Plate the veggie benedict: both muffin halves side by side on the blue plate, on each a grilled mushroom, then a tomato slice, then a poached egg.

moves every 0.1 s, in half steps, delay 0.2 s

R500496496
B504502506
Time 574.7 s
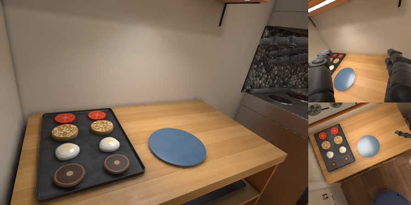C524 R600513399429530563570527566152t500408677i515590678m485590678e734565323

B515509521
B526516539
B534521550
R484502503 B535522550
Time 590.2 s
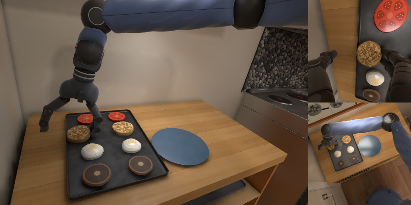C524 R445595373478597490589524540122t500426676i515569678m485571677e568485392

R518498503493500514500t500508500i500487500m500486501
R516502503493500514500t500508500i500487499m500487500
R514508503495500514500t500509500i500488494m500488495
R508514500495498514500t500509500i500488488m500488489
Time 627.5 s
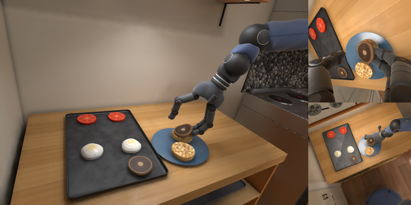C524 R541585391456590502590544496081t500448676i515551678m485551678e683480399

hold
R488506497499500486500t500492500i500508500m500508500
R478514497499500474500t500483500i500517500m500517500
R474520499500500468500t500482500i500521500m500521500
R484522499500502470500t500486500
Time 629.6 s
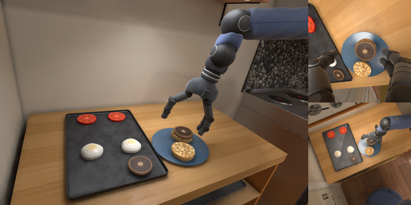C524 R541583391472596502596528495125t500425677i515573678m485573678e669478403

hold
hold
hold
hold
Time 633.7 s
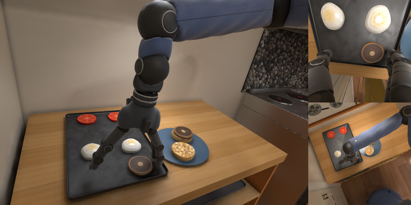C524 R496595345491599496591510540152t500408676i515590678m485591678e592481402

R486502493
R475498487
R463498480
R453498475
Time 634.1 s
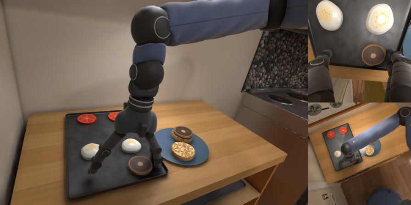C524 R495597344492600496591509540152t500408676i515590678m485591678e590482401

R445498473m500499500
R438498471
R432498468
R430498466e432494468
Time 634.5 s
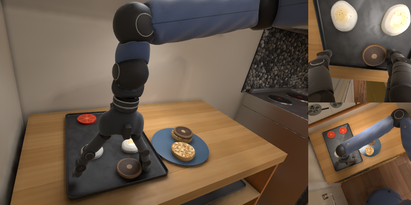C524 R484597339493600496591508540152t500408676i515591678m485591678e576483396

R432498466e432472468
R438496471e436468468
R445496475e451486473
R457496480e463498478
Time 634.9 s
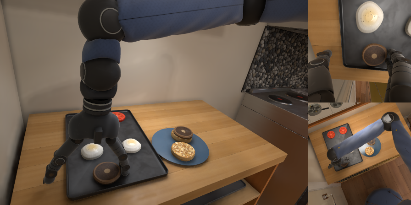C524 R469597333493600496591508540152t500408676i515591678m485591678e561479389

R465496484
R475498487
R485498489
R492498494
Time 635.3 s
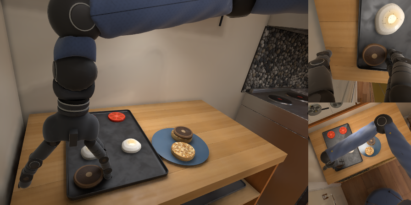C524 R461597329493600496591508540152t500408676i515591678m485591678e555478386

R496500496
R500502496
hold
R500500496
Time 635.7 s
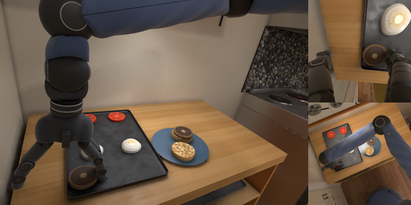C524 R459598328493600496591508540152t500408676i515591678m485591678e553478384

hold
hold
R494496494498500504500t500509500i500491500m500491500
R492494492498500508500t500513500i500488500m500487500
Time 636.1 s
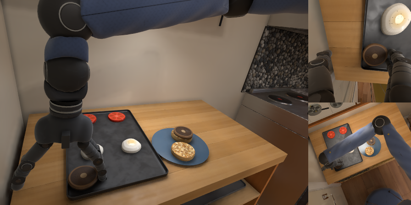C524 R459598328493600497591508540152t500408676i515591678m485591678e553478384

R500494496498500508500t500512500i500488500m500488500
R510494501498500508500t500509500i500488500m500487500
R514494505495500510500t500507500i500487501m500486501
R516496505495500512500t500506500i500487501m500486501
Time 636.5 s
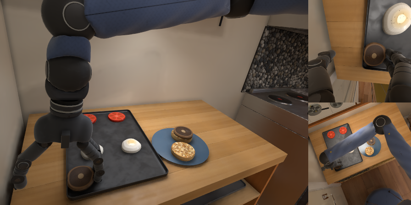C524 R458597328490599496591511540139t500420677i515582678m485582677e555479385

R518496505495500512500t500505500i500487501m500486501
R516496503495500512500t500505500i500487501m500486501
R516498505493500512500t500506499i500488500m500487500
R516500503493500514500t500507500i500488500m500488500
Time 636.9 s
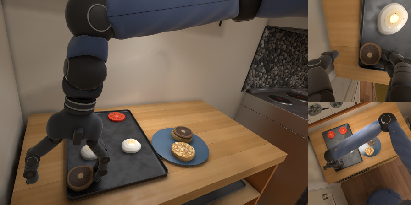C524 R461596329484598493590518540118t500428677i515570678m485568678e563480390

R516504505493500514500t500508500i500488500m500488500
R514508503493500514500t500508500i500487500m500488498
R512518501493500516500t500508500i500487498m500488495
R508526500493500516500t500509500i500487493m500488489
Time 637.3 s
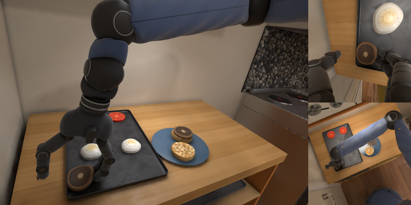C524 R464595331476597490588526539098t500436677i515557677m485555678e573482395

R504526498493500514500t500509500i500485485m500486484
R500520498493500512500t500509499i500489487m500492490
R498508496t500511491i500496492m500496493
R496496494496500508500t500512486i500498497m500498497
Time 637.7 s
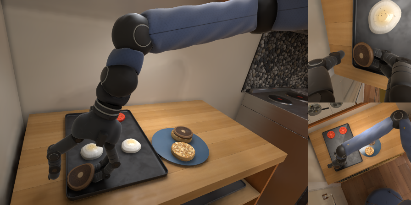C524 R466598332469594487586534538070t500447677i515539668m485538667e581487398

R494492492495500510500t500512484m500499498
R496492494495500510500t500507495i500498499m500499499
R496490496495500512500t500497505i500497500m500498500
R496490496493500516500t500498503i500499500m500499500
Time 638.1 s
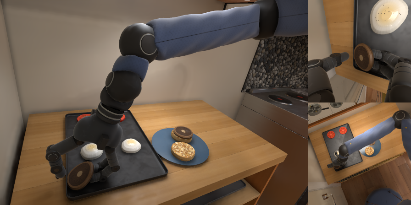C524 R465599331464592484584540537049t500462663i515534660m485533660e586490399

R496490496491500518500t500502495m500500501
R498488496493500518500t500503495i500499500m500499500
R498490498495500512500t500502495i500501500m500501500
Rt500501498
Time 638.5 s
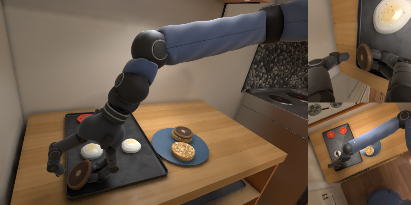C524 R464597331454586479579551534046t500464662i515532660m485533660e596494401

Ri500501500
hold
R502498498500500502500t500503500i500496500m500496500
R504500498498500506500t500510500i500488500m500488500
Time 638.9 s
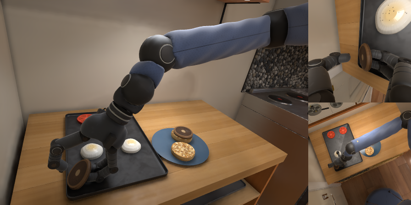C524 R464596330451584478577554534046t500465659i515533660m485534660e598495402

R508500500495500512500t500511500i500488500m500488500
R508500500493500518500t500512500i500488500m500488500
R510498501491500522500t500509500i500490500m500489500
R506498500493500518500t500507500i500495500m500495500
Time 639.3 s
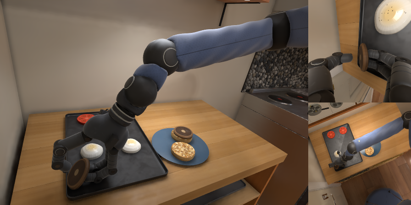C524 R465597331446581476574559532026t500475659i515523660m485524660e605499403

R506502500t500505500i500495500m500495500
Rt500497499i500498499m500498499
Rt500497499i500497499m500497499
Rt500498499i500496499m500496499
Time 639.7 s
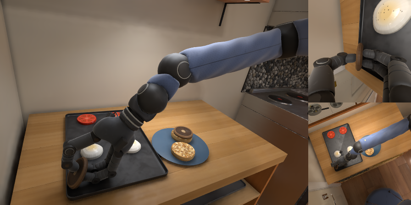C524 R466597331439574473568567530011t500483659i515516660m485516660e612502403

hold
Ri500498500m500498500
Rt500501500
R500496498i500498500m500498500
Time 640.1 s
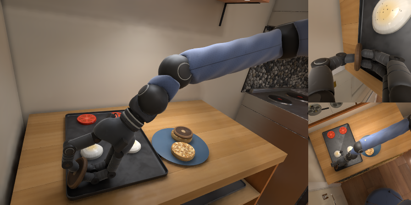C524 R466597331439574473568567530011t500480658i515513660m485513660e612502403

Rt500502500
R500492498
R502488496500500502500i500498499
R502482498498500504500t500502499m500498499
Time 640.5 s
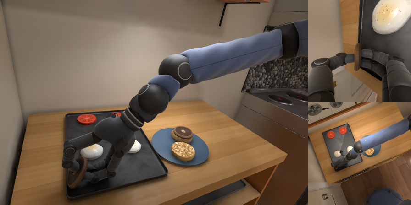C524 R466597331439574473568567530008t500481658i515512660m485512660e612502403

R504474498498498504500
R504466498498498506500
R502462498
R514464505498502504500e526480507
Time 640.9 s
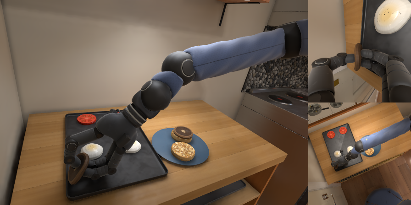C524 R466592331436572472566570529007t500481658i515511660m485511660e615501404

R537464516498504502500e549474511
R564468530500508500500i500498500
R586476539500514500500
R596486543500518500500
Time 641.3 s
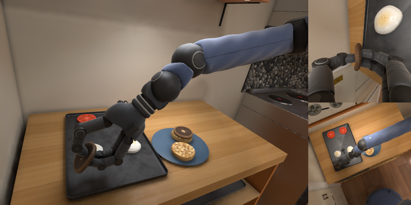C524 R474585335435571474566571527007t500482658i515511660m485511660e625496406

R598494545500518500500
R596496545500518500500t500502500m500498500e617484492
R598498545500520500500e617482486
R598498545500520500500i500498499e621480483
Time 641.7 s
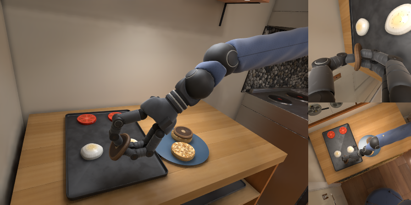C524 R492583344432571481568571519007t500482658i515511660m485511660e643495406

R600500546500520500500m500498499e619480477
R598498547500520500500
R598498545500520500500t500502499
R594498545500518500500m500498499
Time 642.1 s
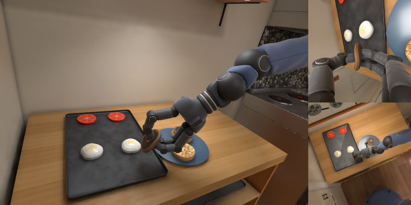C524 R513583355430571492570571508006t500482659i515510660m485511660e668490402

R586500543500516500500
R570502532500514500500
R551502523500512500500
R531502514
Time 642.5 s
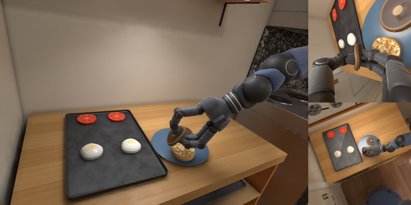C524 R533583366429571501571571498005t500482658i515510660m485511660e694485393

R514500505
hold
hold
R502510498m500498499
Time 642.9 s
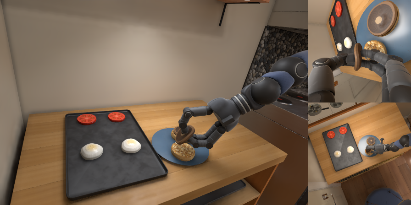C524 R538584368429571503571571496005t500482658i515510660m485510660e698484391

R506520498
R506526498
R504522498
R502514498
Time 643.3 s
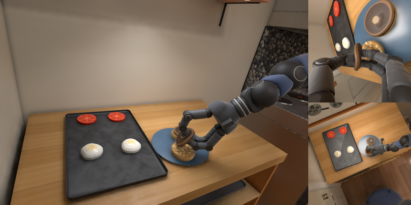C524 R538588368429571503571571496005t500482658i515510660m485510660e698485391

R502506498502502500500
hold
hold
hold
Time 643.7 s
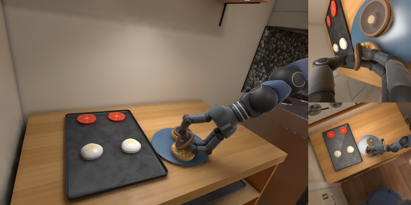C524 R539591369430571504571571496005t500482658i515510660m485510660e698486391

R492482496498500492500t500501500m500498500e485484511
R486466495499498484500t500495506i500507506m500507506e467482518
R490458495499498474500t500479515i500523513m500523513e459478526
R502464496498500468500t500468517i500532514m500532514
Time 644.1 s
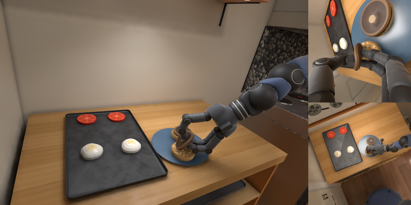C524 R538588368433574503574567496008t500481660i515511662m485511662e694484393

R504482498498502464500t500472511i500533511m500533511
R502502500498500462500m500520505
R500506500499500474500t500493501m500511502
Rt500498500
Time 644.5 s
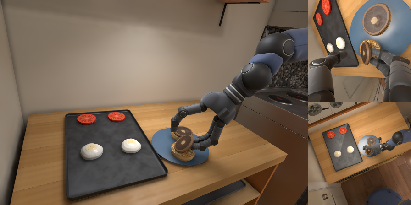C524 R539585368451587502587549495075t500450677i515547677m485547677e680481399

Rt500500499
hold
R498496496500500498500
hold
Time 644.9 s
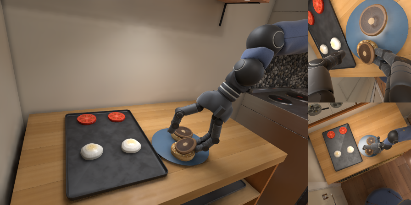C524 R539585368455590502589545495081t500448677i515551678m485551678e677481401

hold
R490506497501500486500t500492500i500508500m500508500
R480514497500500472500t500483500i500517500m500516500
R476520499498500468500t500478500i500521500m500520500
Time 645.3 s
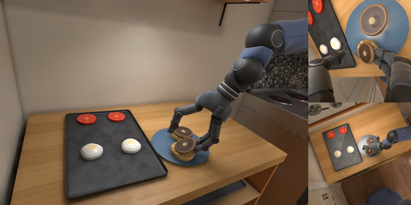C524 R538586368459591502591541495083t500446676i515552678m485553678e672481402

R484520499500500470500t500485500i500515500m500515500
R498514498501500478500t500492500
R508506496501500488500t500497500
R514500497t500499500
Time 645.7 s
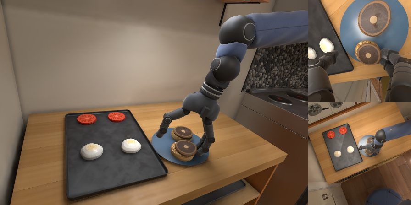C524 R535590369476597501597524495123t500426677i515572678m485572678e655481406

R510496497
R498494498
R486494497
R482494497
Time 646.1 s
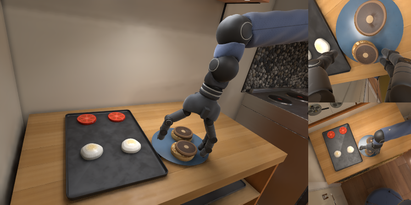C524 R537591368479598501598521495125t500425677i515573678m485573678e652480407

R486494497
R498492498
R508486496
R516476495502500504500
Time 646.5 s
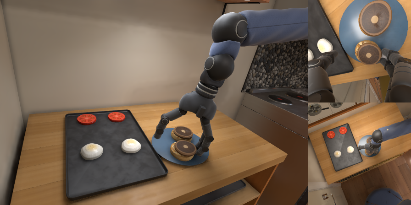C524 R534590369479598501598521495125t500425677i515573678m485573678e649480407

R518468495502500508500e550484495
R518464497499500512500
R512466497499500512500
R506480496500500508500
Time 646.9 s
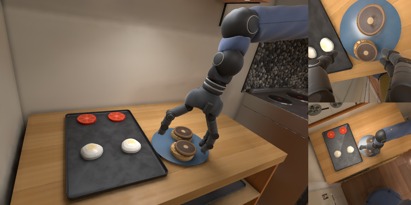C524 R538585368476597502597525495125t500425677i515573678m485573678e655478407

hold
hold
R480494503504498502500t500496500i500504500m500504500
R459488510510496505500t500492500i500512500m500512500
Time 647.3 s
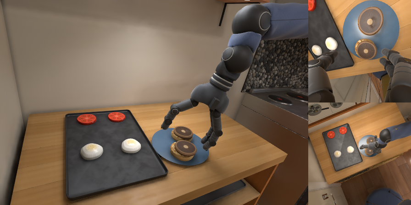C524 R539582368471596501596529495125t500425677i515573678m485573678e662477405

R435484516514492507500t500484500i500513501m500513501
R419482520516490509500
R409482523517488511500i500507500m500507500e444502507
R404484527519488511500e440500507
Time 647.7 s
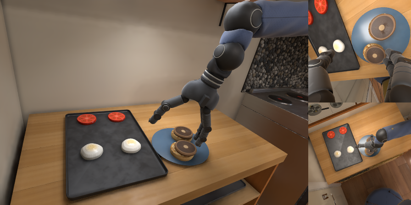C524 R528580372467594506594533501151t500413677i515586678m485586678e656477406

R402488527514488505500e429498508
R400494527508488498500
R398496528504488496500
R398500528504488496500
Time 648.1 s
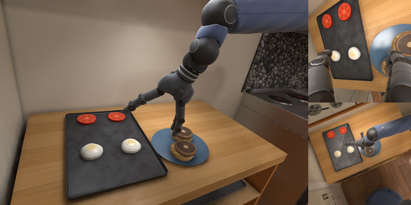C524 R505578379463592512592536515152t500408677i515591678m485591678e635477408

R400498529504488496500
R400498529504488496500e404496491
R400500529504488494500
R400504529504488494500
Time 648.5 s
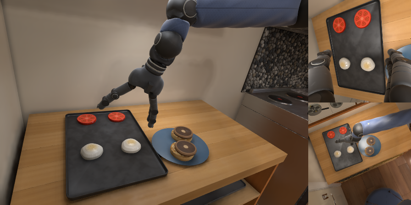C524 R487579384465593511592532523152t500408677i515591678m485591678e620477408

R400508529500488492500
R402514529497488490500
R404520529493488486500
R406526529489488483500
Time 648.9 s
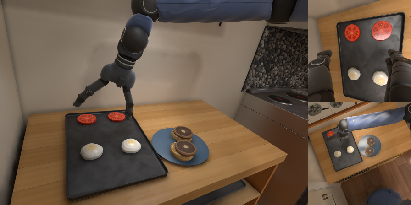C524 R465581391470595507591526531152t500408677i515591678m485591678e598476405

R412526527489490485500
R423524524493490488500
R441514517495492490500
R459506510496496494500
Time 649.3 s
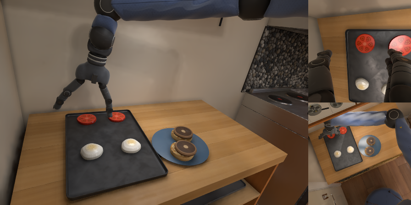C524 R446588397481598497591519537152t500408677i515591678m485591678e572477395

R482502505
R496500500502500498500
hold
R500496496502500500500
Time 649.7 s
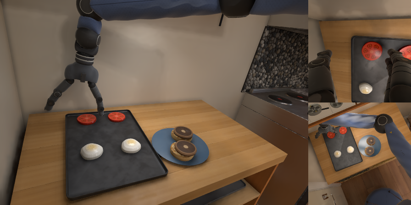C524 R439590399486599493591516539152t500408677i515591678m485591678e556478386

hold
hold
R498510496502500496500
R496522496504500492500
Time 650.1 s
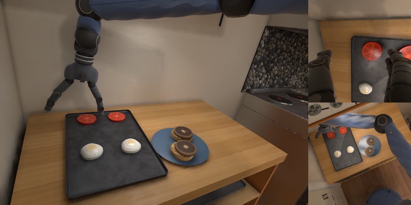C524 R439590399486599494591515540152t500408677i515591678m485591678e556478386

R496528496505500490500
R496522496504500492500
R498514496
R498506496
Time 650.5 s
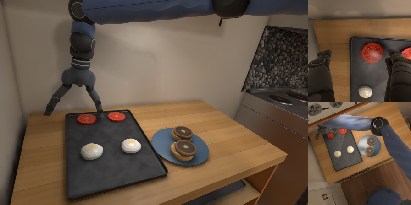C524 R438596399492600496591509540152t500408677i515591678m485591678e549480381

R490502491
R481500487
R471498482
R467496482
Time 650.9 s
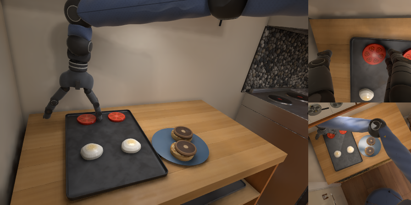C524 R436597398492600496591509540152t500408677i515591678m485591678e546481379

R471496484
R481496487
R488498491
R494498494
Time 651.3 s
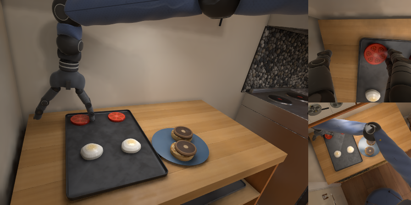C524 R430597395492600496591509540152t500408677i515591678m485591678e540481374

R498500496
R500500496
R500500496m500499500
hold
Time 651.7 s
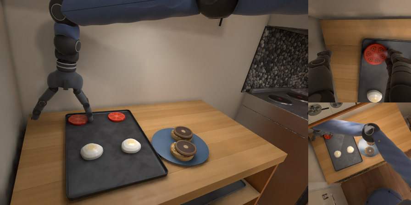C524 R429598395492600496591509540152t500408677i515591678m485591678e538481372

hold
hold
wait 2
R504496496
hold
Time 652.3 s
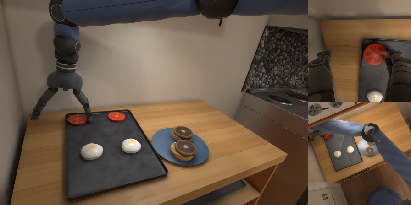C524 R429598395492600496591509540152t500408677i515591678m485590678e538482372

hold
hold
R500500496
hold
